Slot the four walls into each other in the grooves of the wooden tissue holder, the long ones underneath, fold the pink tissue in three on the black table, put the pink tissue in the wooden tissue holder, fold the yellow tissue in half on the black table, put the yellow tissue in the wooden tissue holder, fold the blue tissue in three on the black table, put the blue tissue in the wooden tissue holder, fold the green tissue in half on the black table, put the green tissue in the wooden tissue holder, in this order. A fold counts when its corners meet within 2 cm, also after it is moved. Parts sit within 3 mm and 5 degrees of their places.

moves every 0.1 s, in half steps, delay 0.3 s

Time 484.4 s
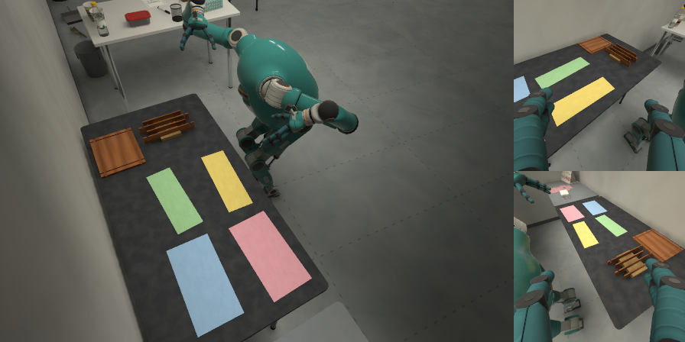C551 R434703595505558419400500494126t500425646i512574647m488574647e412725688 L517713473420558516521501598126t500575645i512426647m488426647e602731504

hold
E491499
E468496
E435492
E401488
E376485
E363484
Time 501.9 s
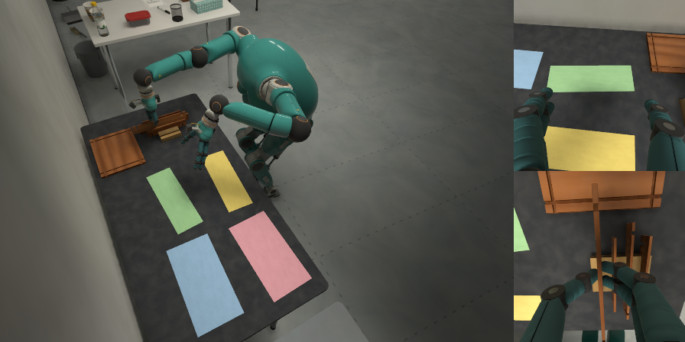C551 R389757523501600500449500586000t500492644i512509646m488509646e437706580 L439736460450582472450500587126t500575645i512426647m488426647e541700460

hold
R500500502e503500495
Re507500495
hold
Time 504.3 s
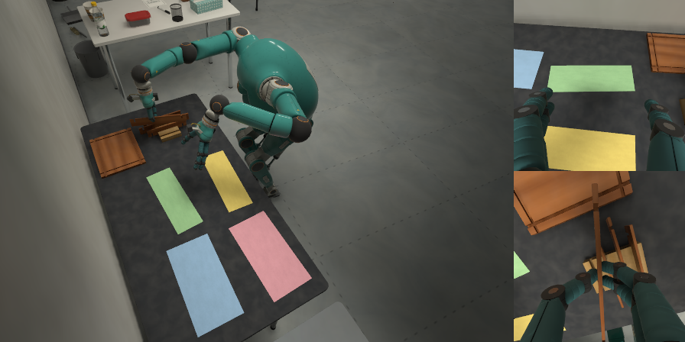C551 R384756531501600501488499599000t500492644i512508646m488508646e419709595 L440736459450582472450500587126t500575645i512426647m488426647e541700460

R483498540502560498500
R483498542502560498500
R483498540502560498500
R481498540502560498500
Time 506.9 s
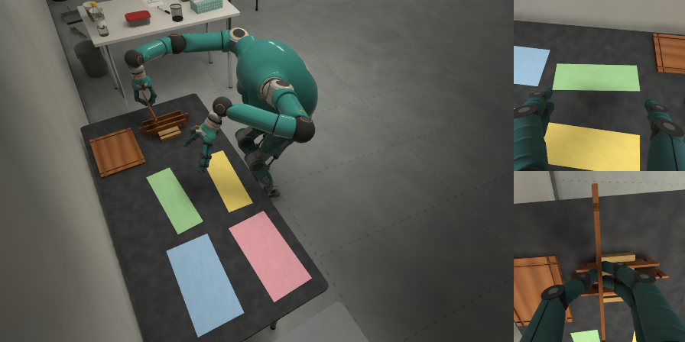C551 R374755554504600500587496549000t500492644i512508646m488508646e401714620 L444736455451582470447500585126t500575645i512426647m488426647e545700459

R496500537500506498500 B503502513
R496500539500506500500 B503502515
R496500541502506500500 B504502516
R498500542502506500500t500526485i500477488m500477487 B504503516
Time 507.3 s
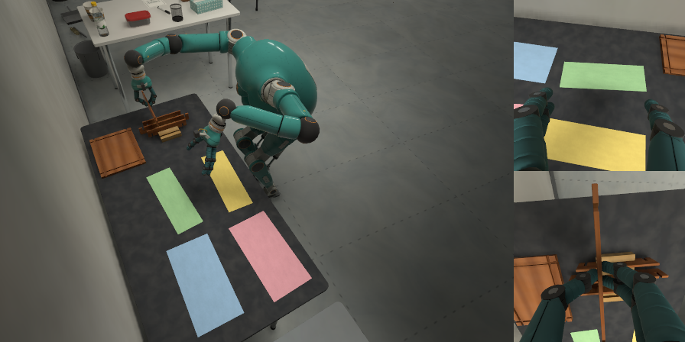C551 R374755554505600500587496549000t500492644i512508646m488508646e398715622 L448736451453582468444500583126t500575645i512426647m488426647e549700459

R495500542500506500500 B504503517
R495500544500508500500 B504503518
R496498548500508500500 B505503519
R496500552500508498500 B505503520
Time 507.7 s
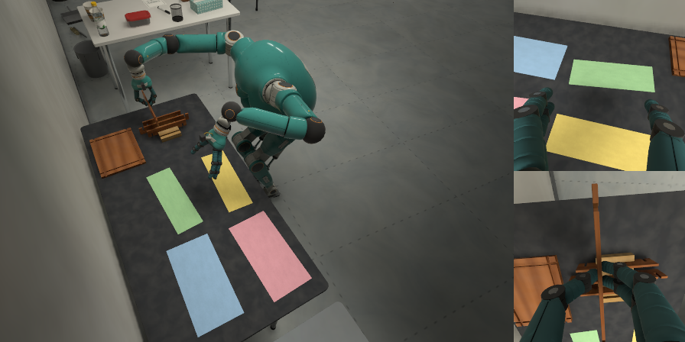C551 R374755554504600501587496549000t500492645i512508646m488508646e393716623 L454736446454582466440500580126t500575645i512426647m488426647e555700459

R495502552500508498500 B505503521
R496500554500508500500 B505503521
R496500556500508500500 B505504521
R495500558500510500500 B505504522
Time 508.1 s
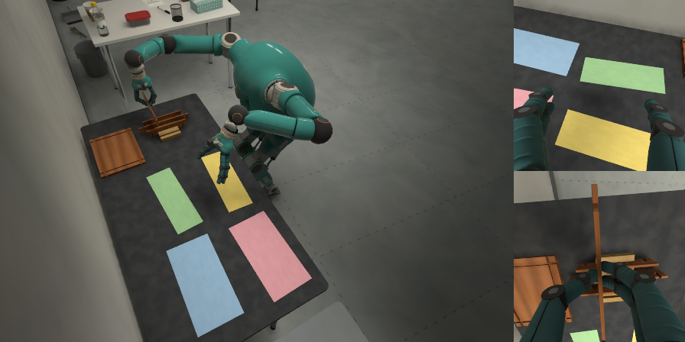C551 R374755554505600501587496549000t500492645i512508646m488508646e389717624 L462736440456582463435500576126t500575645i512426647m488426647e562700459

R496500558500510498500 B505504523
R495500558500510500500 B505504524
R496500560500510500500 B505504524
R496500562500510500500 B506504524
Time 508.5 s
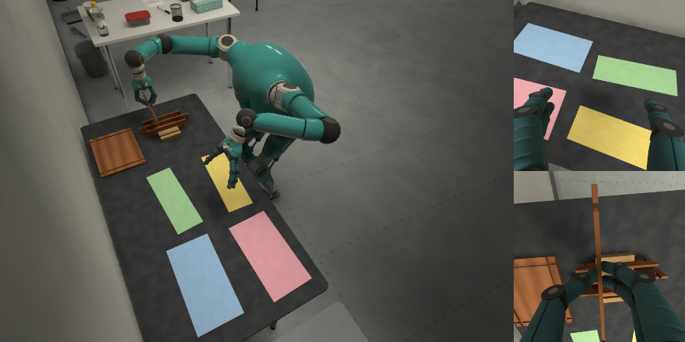C551 R374755554504600500587496548000t500492645i512508646m488508646e385717625 L471736434459582460430500572126t500575645i512426647m488426647e569700459

R495500564502510498500 B506504524
R494502564502510498500 B506504525
R495500564500510500500 B506504525
R495500564500510500500 B506504525
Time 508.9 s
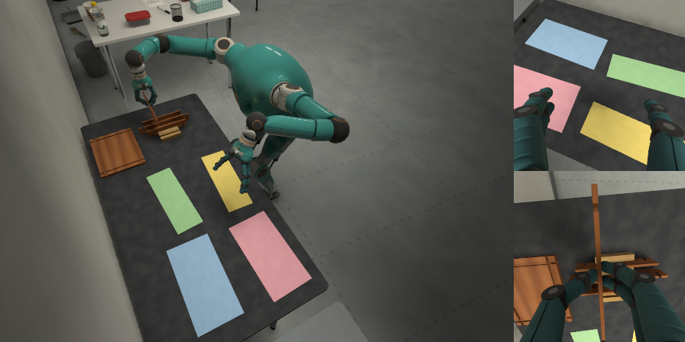C551 R375755555504600501588496548000t500492645i512508646m488508646e382717626 L481736429462582458425500567126t500575645i512426647m488426647e578700461

R494500564500510500500 B506504525
R495500564500510500500 B506504526
R495500567500510498500 B506504526
R494500565500510498500 B506504525
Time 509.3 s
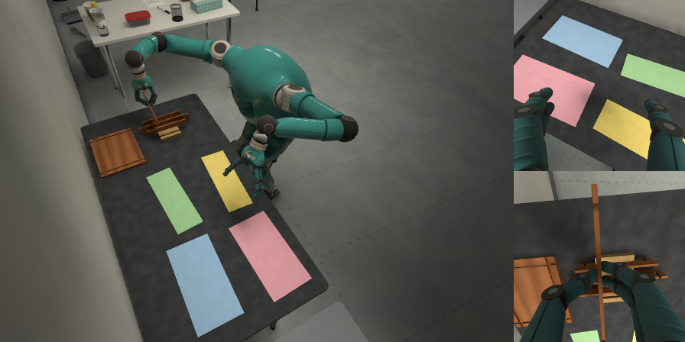C551 R374755555504600500588496548000t500492645i512508646m488508646e380715626 L493736423465582455421500561126t500575645i512426647m488426647e586700463

R493500564500510500500 B506504525
R494500565500510500500 B506504525
R495500563500510500500 B505504525
R496500562500510500500 B505504525
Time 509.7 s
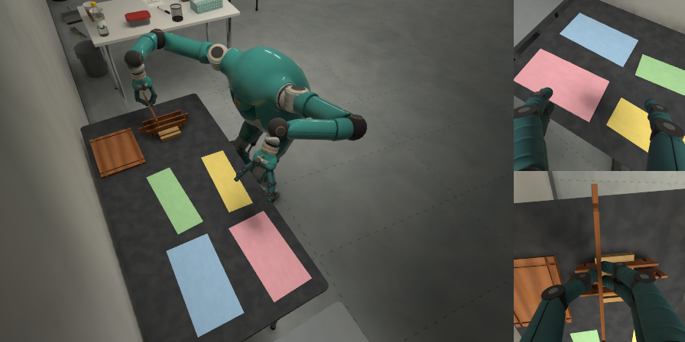C551 R374755555505600501587496548000t500492645i512508646m488508646e379711628 L504736419469582452416500555126t500575645i512426647m488426647e594700465

R495500562500510500500 B506504525
R494500562500510500500 B506504524
R496500561500510500500 B506504524
R495498560500508500500 B505504524
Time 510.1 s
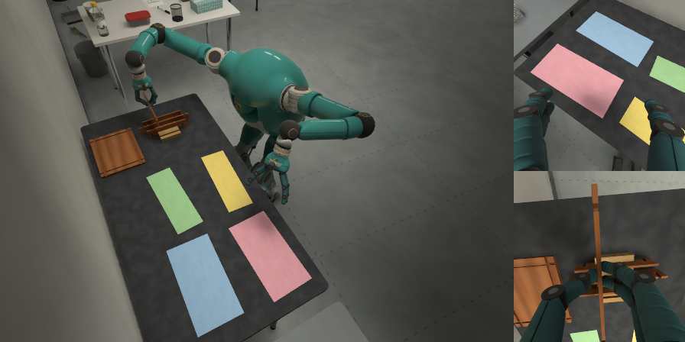C551 R375755555504600500588496548000t500492645i512508646m488508646e382703629 L516736416472582450412500548126t500575645i512426647m488426647e602700468

R494498559500508500500 B505503523
R496500557500510500500 B505503522
R496502556500510500500 B505504522
R496500554500508500500 B505504521
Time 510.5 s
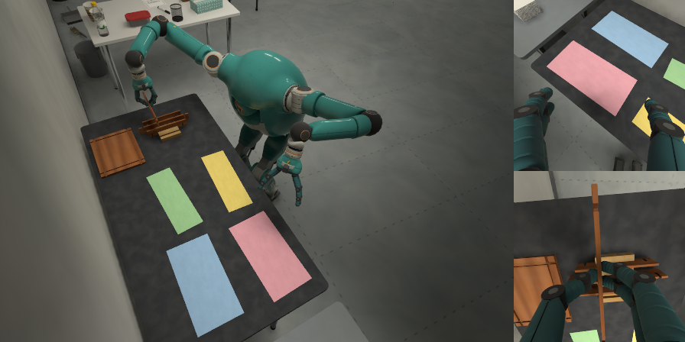C551 R375755555504600501587496549000t500492645i512508646m488508646e387693628 L527736413476582448409500542126t500575645i512426647m488426647e610700472

R496498552500508500500 B505503521
R495500552500508500500 B505503520
R493502549500508500500 B505503519
R496500546500508500500 B504503518
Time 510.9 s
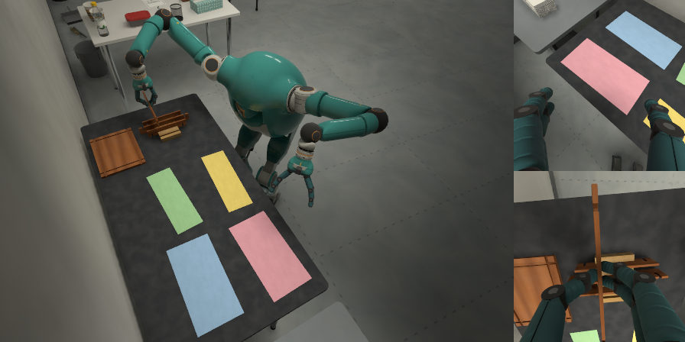C551 R375755555504600500587496548000t500492645i512508646m488508646e394685626 L538736412479582447407500536126t500575645i512426647m488426647e616700476

R497498545500506500500 B504503517
R497500543500506500500 B504503517
R496500540500506500500e527494524 B504502516
R496500536500506500500 B503502515
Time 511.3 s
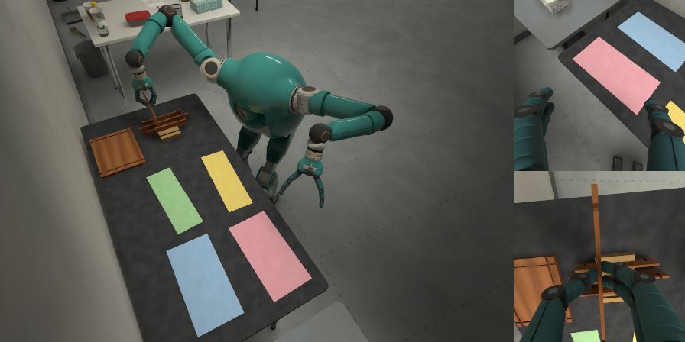C551 R375755555504600500587496548000t500492645i512508646m488508646e399680623 L547736411482582446405500531126t500575645i512426647m488426647e621700479

R496500536500506500500 B503502514
R496500534502506501500 B503502513
R497500529502504501500 B503502512
R497500528500504500500 B503502510
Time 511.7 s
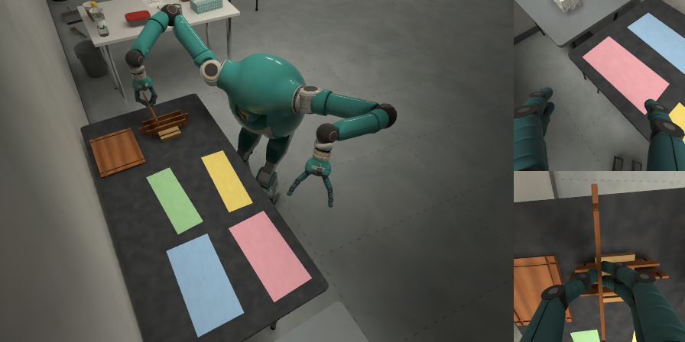C551 R375755555504600500587496548000t500492645i512508646m488508646e403679621 L554736411485582445404500526126t500575645i512426647m488426647e626700482

R498500526500504500500 B502502509
R499500522500504500500e510512517 B502501509
R498500519e500528523 B502501508
R498500516501502498500e496534525 B502501506
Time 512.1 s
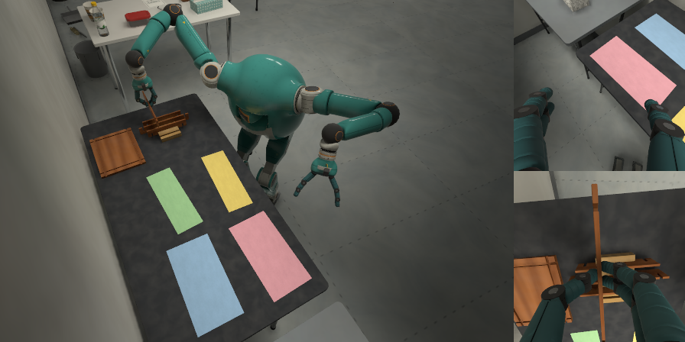C551 R375755555504600501587496548000t500492645i512508646m488508646e406677620 L559736411487582444403500523126t500575645i512426647m488426647e629700484

R499500514501502498500e494532521 B501501505
R500500510500502500500e497528518 B501501504
R499500507e497522513 B501500503
R499502504e497516508 B500500502
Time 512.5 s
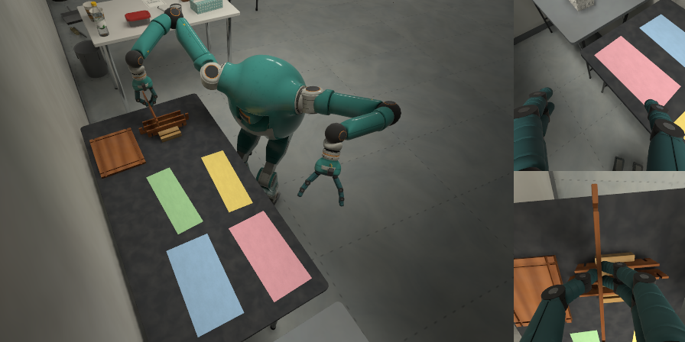C551 R375755555504600501587496549000t500492645i512508646m488508646e405684621 L562736411488582444402500521126t500575645i512426647m488426647e630700486

hold
R500500503
hold
hold
